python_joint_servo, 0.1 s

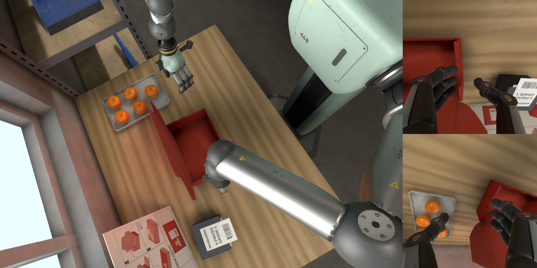R joints 115 56 -114 119 -69 8 43, 498 -245 975, 13 16 -98, -33 94 11, 81, tips 0 -50 145, 23 49 147, 0 48 147, -23 48 147. L joints 108 26 -121 103 -65 6 66, 538 144 903, 8 3 -100, 15 99 4, 31, tips 0 17 144, 23 -32 146, 0 -32 146, -23 -33 146. Torso joints 725. Base. Camera 547 215 1716, -4 -29 -96, -88 47 -11
right.servo_j([2.006, 0.980, -1.996, 2.068, -1.204, 0.140, 0.756])
right.gripper.move(0.081)
right.move_thumb(0.000, -0.050, 0.145)
right.move_index(0.023, 0.049, 0.147)
right.move_middle(0.000, 0.048, 0.147)
right.move_ring(-0.023, 0.048, 0.147)
left.servo_j([1.889, 0.457, -2.107, 1.795, -1.132, 0.108, 1.155])
left.gripper.move(0.031)
left.move_thumb(0.000, 0.017, 0.144)
left.move_index(0.023, -0.032, 0.146)
left.move_middle(0.000, -0.032, 0.146)
left.move_ring(-0.023, -0.033, 0.146)
torso.move(0.725)
base.move(0.000, 0.000, 0.000)

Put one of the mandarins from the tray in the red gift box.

right.servo_j([2.007, 0.978, -1.995, 2.067, -1.205, 0.142, 0.756])
left.servo_j([1.968, 0.622, -2.170, 2.025, -1.078, -0.100, 0.873])
left.gripper.move(0.061)
left.move_thumb(0.000, 0.037, 0.145)
left.move_index(0.023, -0.045, 0.147)
left.move_middle(0.000, -0.045, 0.147)
left.move_ring(-0.023, -0.046, 0.147)
torso.move(0.724)
